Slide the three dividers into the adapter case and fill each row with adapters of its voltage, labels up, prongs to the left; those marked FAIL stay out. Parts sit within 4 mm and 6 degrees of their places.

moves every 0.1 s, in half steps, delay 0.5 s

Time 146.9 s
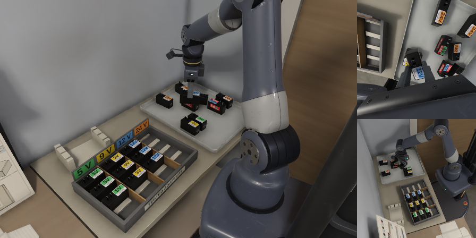C538 R515641463501600500504500600031e544530402

R467500381497454501500
R467504384499454502500
R466508386499454502500
R471524401497458501500
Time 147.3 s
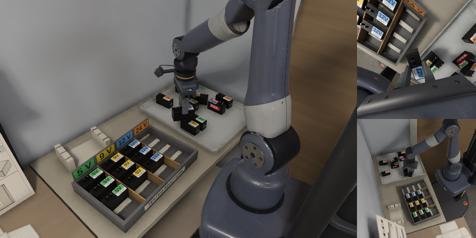C538 R508641437500600501469499595031e546525387

R476540418498464499500
R485546453498478499500
R492540483499490502500
R498524499499498502500
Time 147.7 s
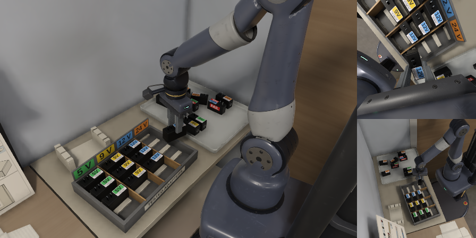C538 R501641412500600501439500579031e550523376

R499508502
R499500502
hold
hold
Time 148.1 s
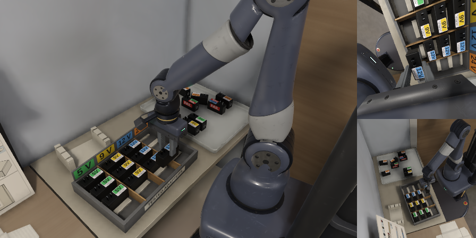C538 R496649395501600500420500561031e545524375

hold
R501500503
hold
R501500503
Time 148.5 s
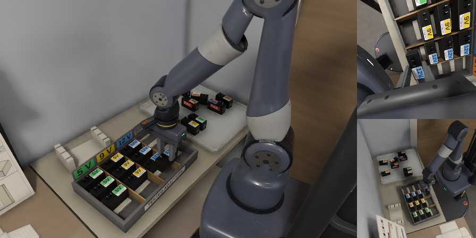C538 R496652394500600500420500560031e542525376

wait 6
R499514502
R497528501
R497538501
R500542500
R500542500
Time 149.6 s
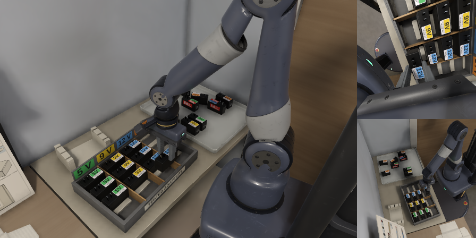C538 R496652395500600500420500560031e541525376

R500538500
R502530501
R502522501
hold
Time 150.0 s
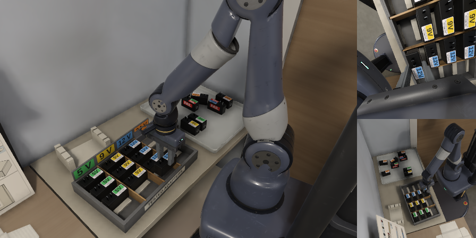C538 R495659395500600500420500560031e536526379

hold
R502502501
hold
R502500501
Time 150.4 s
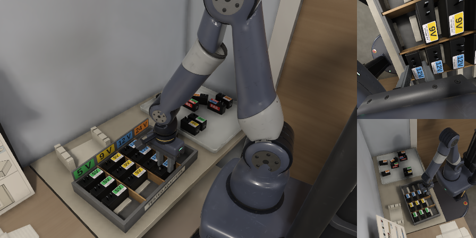C538 R495666395500600500420500560031e527530382

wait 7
R502498501500500500510
R502500501500500500505
R500500500
hold
hold
R502488501
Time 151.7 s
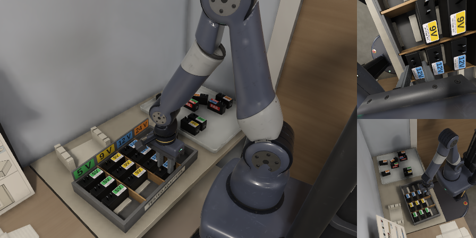C538 R495667395500600500420500560031e525530383

R502470501
R501448513500508500500
R499430531500522500500
R498432563500534500500
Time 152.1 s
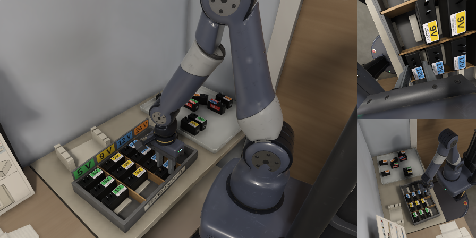C538 R495667395500600500420500560036e525530383

R497450593500544500506
R494474613500548500500
R494490622500548500500
R494498624501548498500
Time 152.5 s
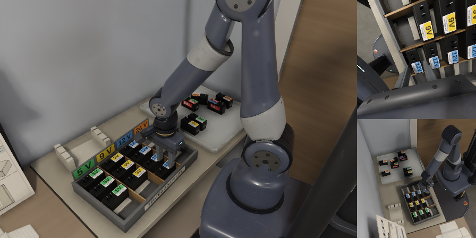C538 R495659397500600500423500563036e532528381

R495500623501550498500
R495502623501550498500
R495502620502548501500
R494502622502548501500
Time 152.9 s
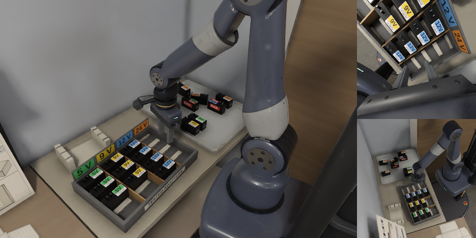C538 R494650417500600500447500585042e539526383

R494500622503548499500
R493500619501548498500
R494500617500548500500
R495502620502548501500
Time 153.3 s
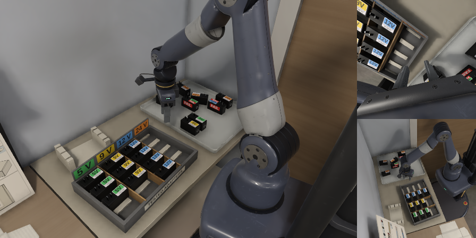C538 R493650443500600499481501598042e533531397

R494506617503548499500
R496520607503546499500
R497538590502540501500
R497546560502530501500
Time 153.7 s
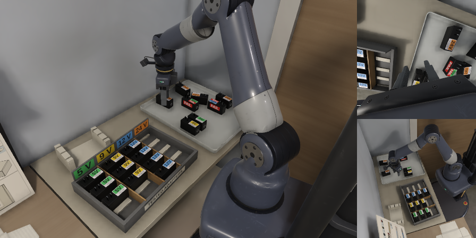C538 R491650470500600499518501598042e530539412

R499546528502516501500
R498530506503506499500
hold
R499500497
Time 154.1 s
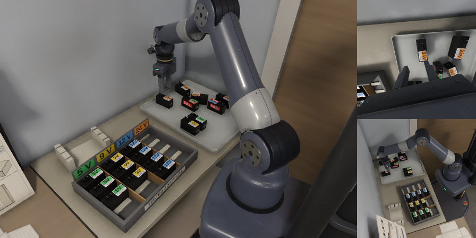C538 R491653494500600499550500586042e527552428

hold
hold
hold
hold
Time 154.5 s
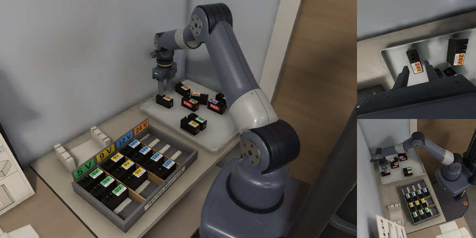C538 R490661500500600500560500580042e525561435

R502496497
hold
R502498497
hold
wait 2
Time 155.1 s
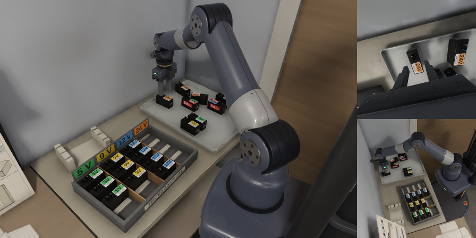C538 R490661500500600500560500580042e524561435

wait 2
R498516499
R497532498
R498534499
R501526498
R501514498
hold
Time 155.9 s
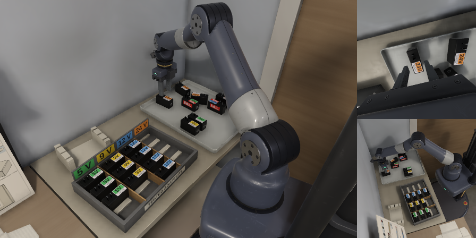C538 R490661500500600500560500580042e524561434

hold
R501498498500500500480
hold
hold
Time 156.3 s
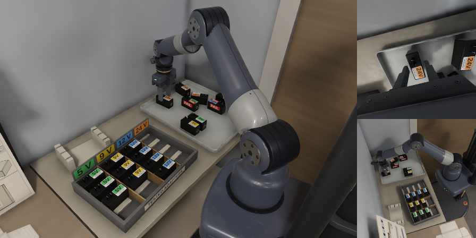C538 R490668500500600500560500580042e523564436

hold
hold
hold
R503480499
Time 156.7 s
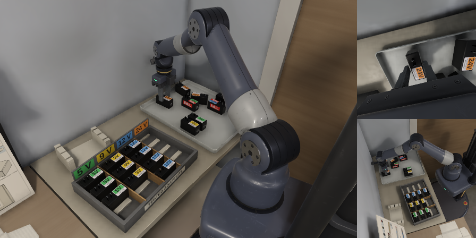C538 R490668500500600500560500580033e523564436

R503458499
R501432498
R500414493500494500500
R496404469499470502500
R492410442499446502500
R486434415500432500500
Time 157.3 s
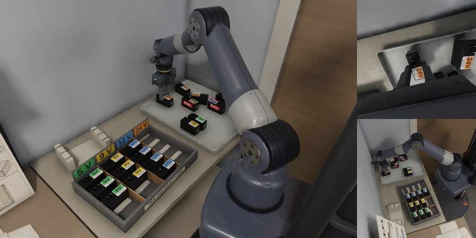C538 R490666500500600500560500580031e523564436

R481462396498428499500
R481484388498430499500
R481494386500430500500
R481498386500428500500
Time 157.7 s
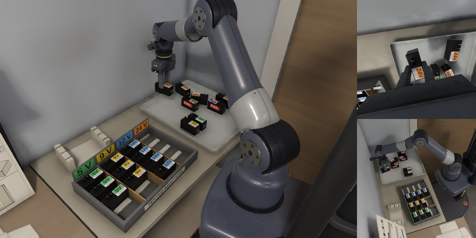C538 R489648496500600500547500588031e526555430

R481500386497428501500
R482504384497428501500
R481510388500430500500
R483524404500434500500
